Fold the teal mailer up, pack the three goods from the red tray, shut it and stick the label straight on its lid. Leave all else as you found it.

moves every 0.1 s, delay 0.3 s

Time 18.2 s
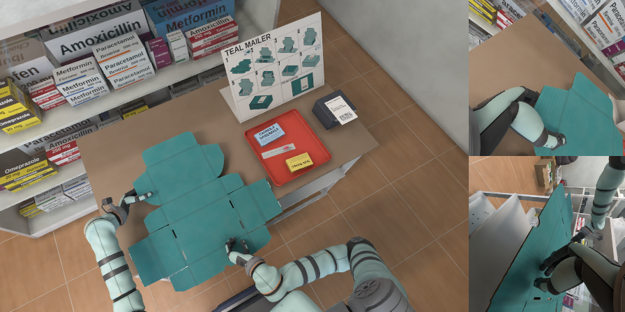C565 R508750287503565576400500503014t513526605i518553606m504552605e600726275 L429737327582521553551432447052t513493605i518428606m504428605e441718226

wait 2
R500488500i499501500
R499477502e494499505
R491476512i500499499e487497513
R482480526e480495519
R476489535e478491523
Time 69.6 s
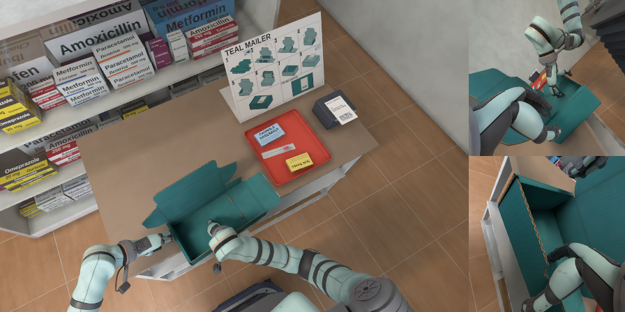C565 R496745292536593504428525564079t514494602i518581606m503590605e562731267 L451725282521597514420525445031t513480604i518436606m503438607e409702195

L475499505509500486500t501486496i500510497m500506498
L478501515509500486500t500499500i500501500m500501500
L483502525510500486500t501489497i500508498m500504499
L494502531509499488500t499506502i500496502m500497501
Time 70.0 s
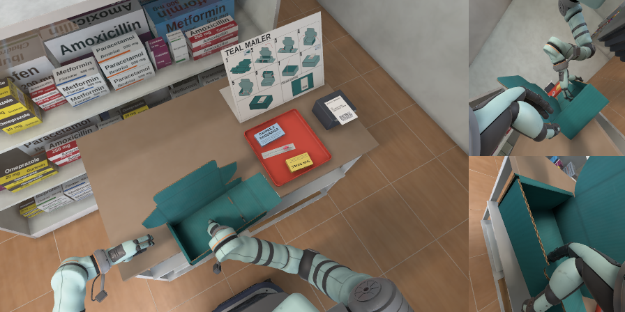C565 R496745292536593503428525564080t513493602i518582606m503590605e562730267 L438722280544585530430553452019t513476604i518445605m504445605e411706187

L506502530507499490500
L516501516504500494500
L523500499i500498500m500499500
L527500483500498500500
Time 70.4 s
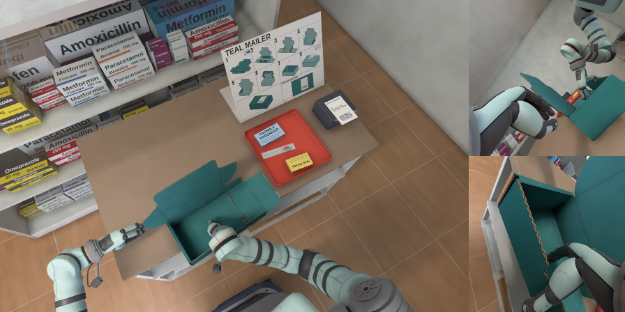C565 R496745292536593503428525564080t513493602i518582606m503590605e562730267 L433722290558571540441570460007t514469603i518451604m504448604e417711198

Rt501500500 L529499476499495501500
L528499483497490503500
L527499494496486504500
L524498502496484504500i501497501
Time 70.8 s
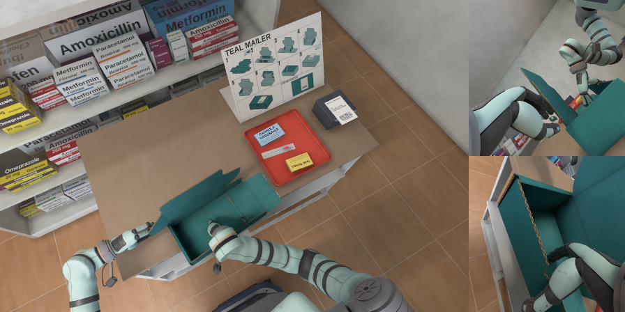C565 R496745292536593504428525564080t513493602i518581606m503590605e562730267 L443723289561567544446575461017t512476604i517447605m504446605e421716196

L520498506497484503500i501496501
L517499509498483502500
L515499512498483502500i500496501
L515499514498483502500i500498500m500499501
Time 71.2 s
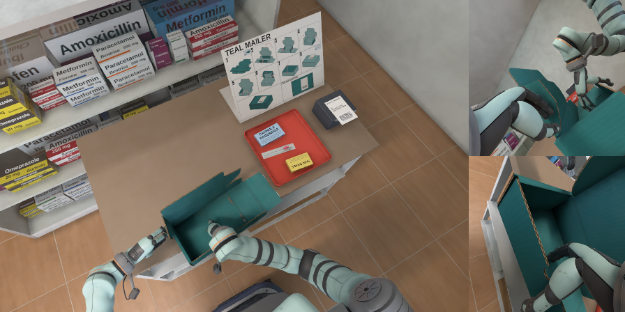C565 R496745292536593503428525564080t514493602i518581606m503590605e562730267 L453722287546572551452569446017t512476604i518448605m504446605e424720184

Rt500501500 L515500516498483501500i500501500m500497501
L512499518498483501500m500496502
L509499520497483501500
L505499523498483501500m500496502
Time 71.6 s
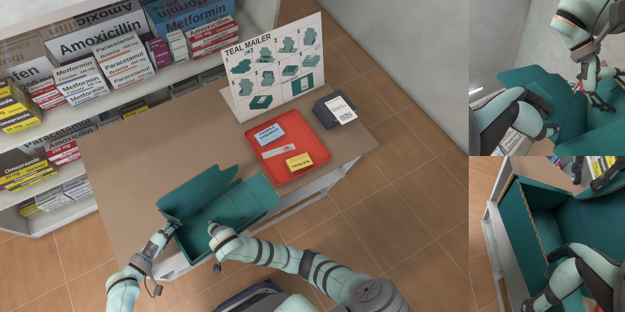C565 R496745292536593504428525564080t514493602i518581606m503590605e562730268 L458722292530575559467566433017t512476605i518444606m504448604e428723182

L503500524499484501500m500496501
Ri501492501 L502500516499490500500
L501500506
Lm500494502
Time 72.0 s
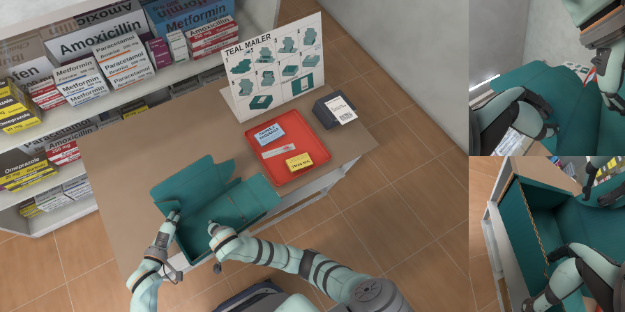C565 R496745292536593504428525564079t514494602i518581606m503590605e562730268 L461722299515576563482565426017t512476605i518445606m504447605e445732189

hold
Lm499493502
L501500495
L503500481498500501500m499493502
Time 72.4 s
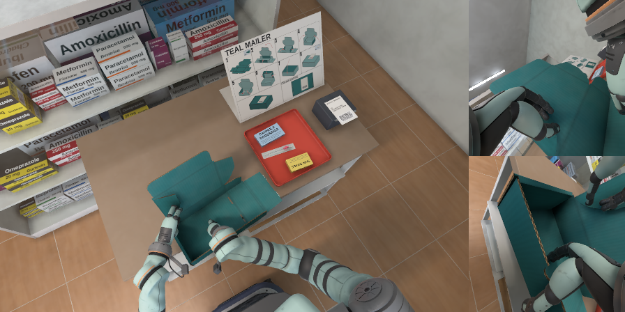C565 R496745292536593503428525564079t514494602i517582606m503590605e562730268 L461722303510576564489564424017t512476605i518445606m504448604e452734192

R506502500498500497500 L507500469497500501500t500502500i500498500m499493502
R513491499498497498500t499500500 L513499464496500500500
R519484500499493501500t499502501i501492502m500497500e509503498 L517498465495501501500t500504500i500496500m500495500e514503475
R523487504499489504500t499499502i500507500e529497521 L518497469495501501500
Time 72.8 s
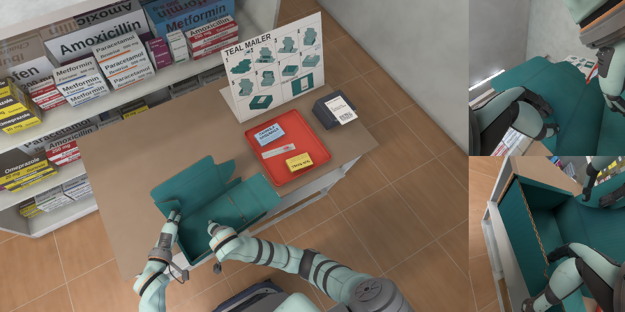C565 R496745292536593503427526564079t514494602i518581606m503590605e562730268 L462722297509577563489563423020t512476605i518445606m503442606e453734189

R525493508499485506500t499498502i499512498m500498500e544492532 L516498479493501502500t500504500i500497500m501498499
R525496510500483506500t499497501i499512497e548490526 L512499493488501505500i500497500m501501499
R524498510500483507500t499502501i499503499m500496500 L508499502485501507500t501504500i500496500m500501499e491499531
R524499510499483507500t500511502i499500500m500497500 L506499505484502508500m500500499e484496538
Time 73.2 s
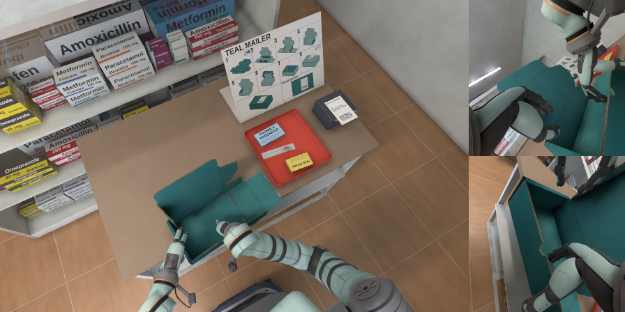C565 R504740293531595507419523553077t513493604i519578607m503588605e569731270 L468721283508582557488558419028t512479605i518442606m503437606e459736178

R523498506500484507500t500501500i500504499m500499500 L506500506483502509500t500504500i499497500m500498500e484494541
R522498499500488506500t500503500i500502499m500499500 L507500506483502509500t500504500i499497500m500497500e490492542
R520498492500492504500t500515501i500492501m500493500 L507501506484501508500t500504500i500497500m500497500e490490540
R516499487t500499500i500499500m500498500 L507502506485501507500t500505500i500495500m500496500e487488538
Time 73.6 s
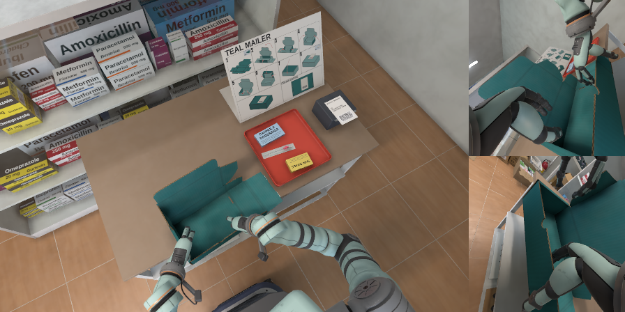C565 R513739298520597513407515533076t512495605i517582607m503585605e590727278 L471722283501591541482540410032t513483605i518438606m503438605e456736188

R510492487i500502499 L506503507486501507500t500503500i500497500e489487534
R503474494499500501500 L506503507489501506500t500505500i500495500m500495500e494488527
R500464499499499503500t500499499i500499499m500498500 L506503507493501504500t500503500i500497500m500497500e497491518
R500469498498499505500t500505501i500497501 L506505507t500506500i500494500m500494500e500496510
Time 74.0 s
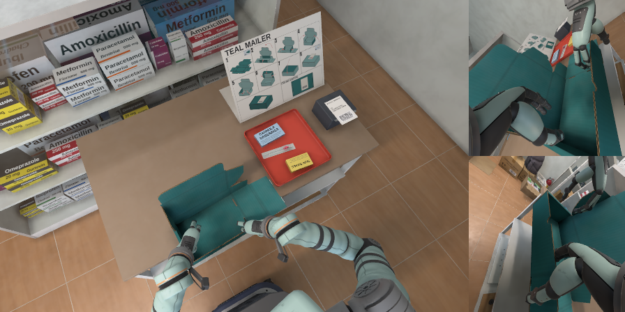C565 R522739295511598515402508520066t513502606i517580606m503581605e604725274 L474723286488598515476512404042t513488605i518433606m503433605e451731205

R501479497497498506500t500499499i500499500m500499500 L506506507499500500500t500503500i500497500m500497500e501499505
R502489500498497507500t500502499i500496500m500496500 L506509507t500507500i500494500m500494500
R502496504498497507500i500497499m500495500 L506511509t500504500i500497500m500497500
R502500510498496507500t500503500i500497500 L506513509t500507500i500494500m500494500
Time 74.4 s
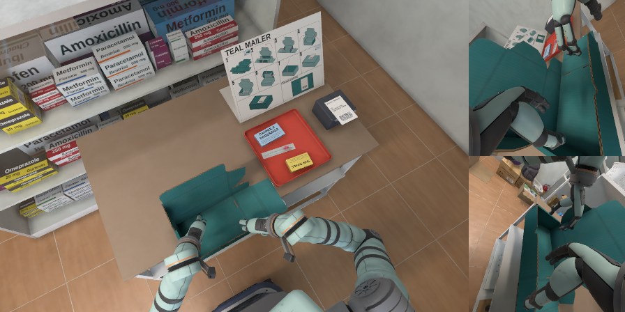C565 R522726293505599513402503518069t513499605i517581606m503581605e604721280 L477726290483598506475501403052t512492605i518428606m503428605e450728214

R502501516498494507500t500505500i500496500m500495500 L505514508t500504500m500496500
R502503521498492507500t500505500i500495500m500495500 L504516506t500506500i500493500m500493500
R503505525498492507500m500495500e502502495 L502515504i500496500m500496500
R505507528498493507500t500504500i500496500m500495500e499503496 L501513501t500506500i500494500m500494500
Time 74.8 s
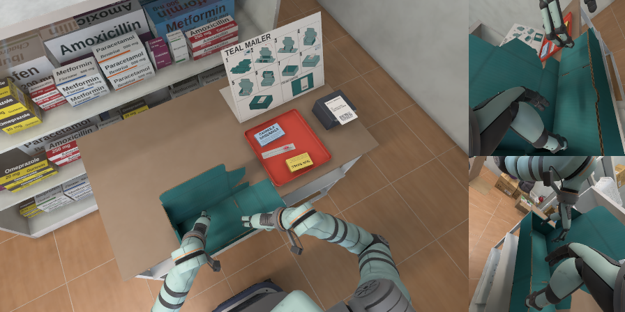C565 R523724296495599510401494514064t513500604i517578605m503577605e607721277 L479731293483598505475501403061t512497605i518424606m503424605e450727215

R506508529498492506500t500505500i500495500m500495500e498501499 L500512499
R506509530498492506500i500495500m500495500e496499503 L500511499t501507499i500494499m500493500
R506510530498492506500t500504500i500495500m500495500e494499506 L500516499
R506510530498492506500t500504500i501495500m500495500 L500528499i500497499m500496500
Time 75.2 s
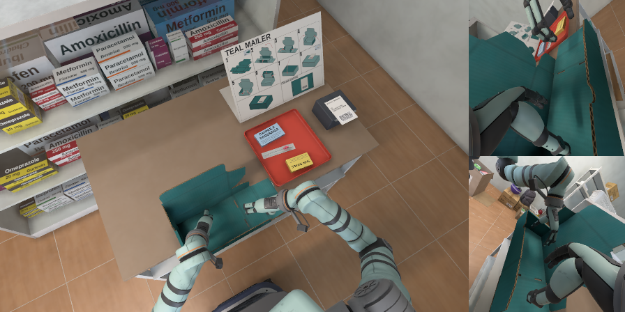C565 R524728309482598504402482501053t513506605i517572605m504570605e609722275 L480739296483598505475501403076t512505605i518416606m503417606e450728214

R506510529498493507500t500504500i501495500m500495500 L499529499
R506509529499493507500t500504500i500495500m500495500 L499516498
R505508525499493505500t500504500i500495500m500497500 L499509498t500499500
R501505514t500504500 Lm502499500
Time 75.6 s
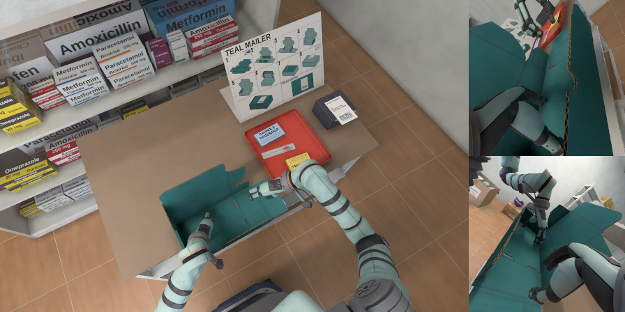C565 R526732321474596498404473490043t513510605i517567605m504565605e607721278 L480747296483598505475501403081t513510603i518412605m503411606e448729210

R499501504500500500500t500504500
Rt500507499i500495499m500497499 Lt503499501m503498501
Rt500501500i499500500m500499500 Lt503498501
Rt500501500i500501500m500501500 Lm503498501
